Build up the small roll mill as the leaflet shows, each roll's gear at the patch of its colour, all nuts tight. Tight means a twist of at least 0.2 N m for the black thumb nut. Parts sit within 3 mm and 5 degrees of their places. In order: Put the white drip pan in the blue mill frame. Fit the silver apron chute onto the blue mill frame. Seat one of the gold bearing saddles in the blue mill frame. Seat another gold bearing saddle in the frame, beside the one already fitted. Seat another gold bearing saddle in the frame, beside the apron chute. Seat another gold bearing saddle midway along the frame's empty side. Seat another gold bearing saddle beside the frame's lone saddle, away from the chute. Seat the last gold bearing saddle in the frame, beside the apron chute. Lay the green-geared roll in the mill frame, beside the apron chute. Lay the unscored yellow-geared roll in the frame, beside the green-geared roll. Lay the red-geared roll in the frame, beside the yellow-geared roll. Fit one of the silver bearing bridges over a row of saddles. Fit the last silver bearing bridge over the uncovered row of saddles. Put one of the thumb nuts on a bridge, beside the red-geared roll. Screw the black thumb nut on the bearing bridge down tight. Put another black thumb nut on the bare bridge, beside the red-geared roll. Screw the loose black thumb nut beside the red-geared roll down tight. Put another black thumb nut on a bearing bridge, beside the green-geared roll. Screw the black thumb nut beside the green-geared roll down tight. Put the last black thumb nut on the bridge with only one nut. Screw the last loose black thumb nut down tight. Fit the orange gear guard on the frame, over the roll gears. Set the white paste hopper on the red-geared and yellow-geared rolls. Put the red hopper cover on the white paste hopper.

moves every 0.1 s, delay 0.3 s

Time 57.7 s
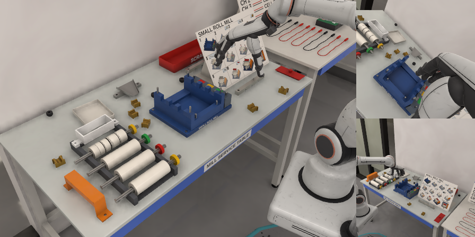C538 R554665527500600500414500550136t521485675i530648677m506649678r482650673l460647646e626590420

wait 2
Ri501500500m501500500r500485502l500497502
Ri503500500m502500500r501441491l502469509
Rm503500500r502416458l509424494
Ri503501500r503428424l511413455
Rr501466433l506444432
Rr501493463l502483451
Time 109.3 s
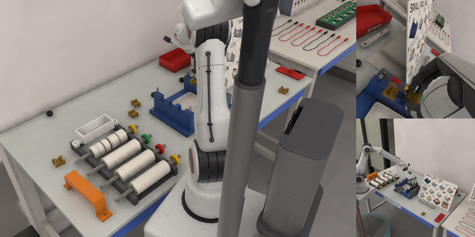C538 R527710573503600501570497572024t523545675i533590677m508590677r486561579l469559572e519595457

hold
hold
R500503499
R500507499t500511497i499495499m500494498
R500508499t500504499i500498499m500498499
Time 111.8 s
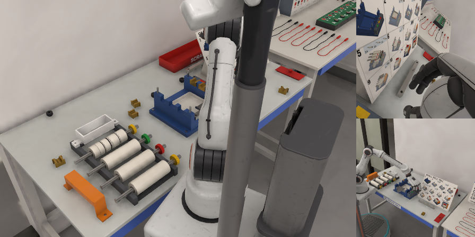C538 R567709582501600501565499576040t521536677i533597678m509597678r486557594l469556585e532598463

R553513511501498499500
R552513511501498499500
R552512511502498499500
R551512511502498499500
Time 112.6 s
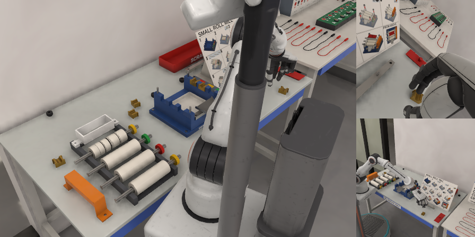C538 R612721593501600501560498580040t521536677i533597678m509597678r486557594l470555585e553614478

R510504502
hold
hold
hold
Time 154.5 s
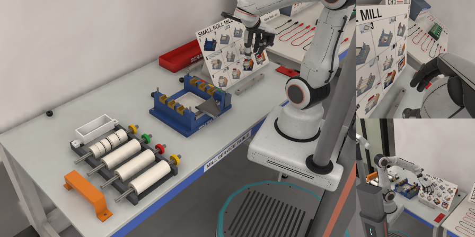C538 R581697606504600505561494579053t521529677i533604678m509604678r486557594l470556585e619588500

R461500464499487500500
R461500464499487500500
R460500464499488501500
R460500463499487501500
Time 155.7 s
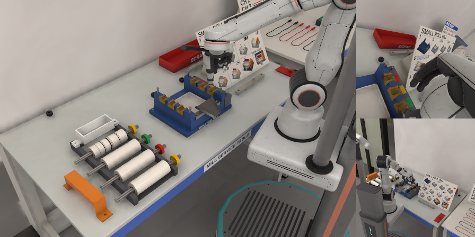C538 R529696558502599511511489599053t521529677i533604678m509604678r486557594l470556585e619588506

R461500465499488501500
R461500464499487501500
R462503465499487501500
R461505464499487501500
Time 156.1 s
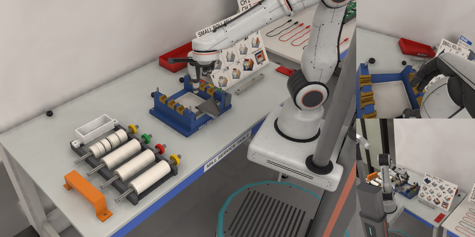C538 R512696542500599513492488599053t521529677i533604678m509604678r486557594l470556585e609587507

R461508464500488501500
R461511464500488502500
R462512465500488502500
R462512465499487502500
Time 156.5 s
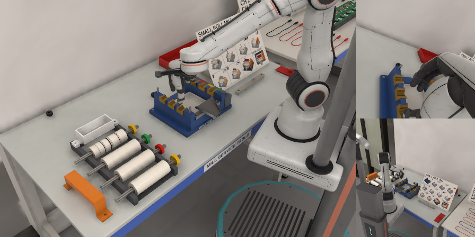C538 R495698527498599513474487596053t521529677i533604678m509604678r486557594l470556585e597589504

R463512466499487501500
R463512466500488501500
R462512465500488502500
R462512466500487502500
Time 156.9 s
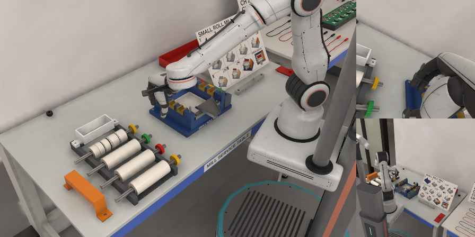C538 R478704511495599514458486590053t521529677i533604678m509604678r486557594l470556585e584593499

R462511466500487502500
R463511467500488502500
R468511471499490502500
R474511476499491502500
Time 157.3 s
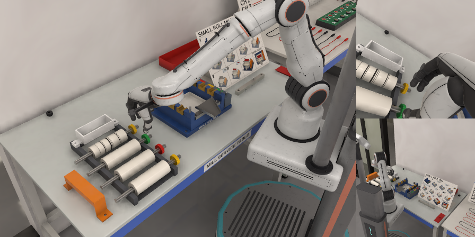C538 R462709496492599514443484580053t521529677i533604678m509604678r486557594l470556585e572599493

R483512484499494502500
R489512490499496502500
R495507496
R499502500500499501500
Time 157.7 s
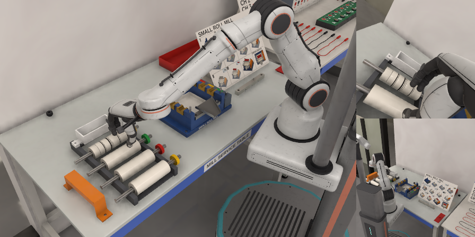C538 R448714483490599513432483571053t521529677i533604678m509604678r486557594l470556585e564605488

R501499501
hold
hold
hold
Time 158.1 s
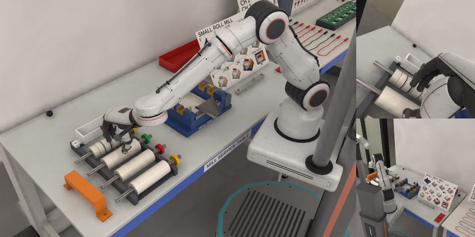C538 R446717482488599513431483570053t521529677i533604678m509604678r486557594l470556585e563606487

hold
R501498501
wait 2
R502499501
hold
R503501501
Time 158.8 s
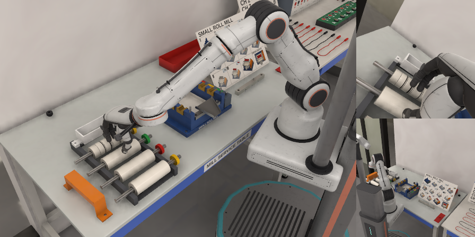C538 R446717482488598513431483570053t521529677i533604678m509604678r486557594l470556585e563605488

R507505502
R508513502
R505522501
R502526500t500501500i500499500m500499500
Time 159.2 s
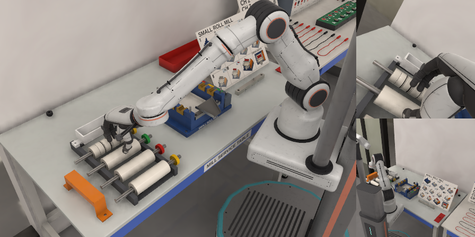C538 R447718482488598513431483570053t521529677i533604678m509604678r486557594l470556585e563605488

R501523500
R501513500
R501505501
R502503501
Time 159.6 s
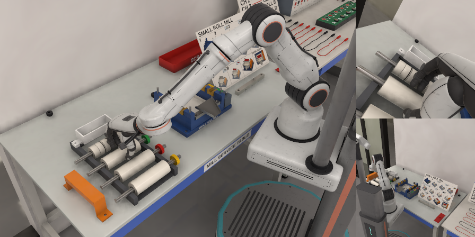C538 R448728482488598513431483570052t521530677i533603678m509603677r486557594l470556585e560608486

Rt500498500
Rt500497500
R502502500501499501500t500499500i500495500m500496500
hold
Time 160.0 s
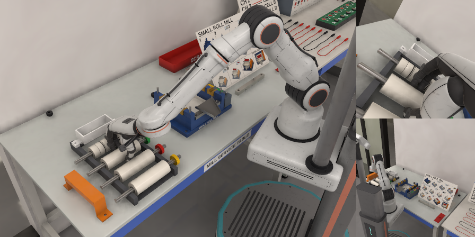C538 R448729482489599512430484570050t521532677i533603678m509603677r486557594l470556585e559609486

R502502500501500501500i500495500m500496500
Rt500501500i500499500m500501500
Rt501512498i500495499m500496499r500500498l500500498
Rt502523495i499490497m500491497r500500496l501500496
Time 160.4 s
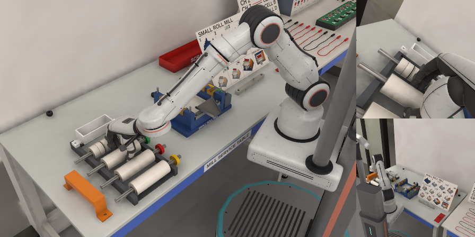C538 R448729482489599511430484570047t521532676i533600678m509600678r486557594l470556585e559609486

R502502501t503530492i498485496m499486495r500500496
Rr500500496l501501496
Rt503529492i498484497m499486496r500500496l501501496
Rr500500496
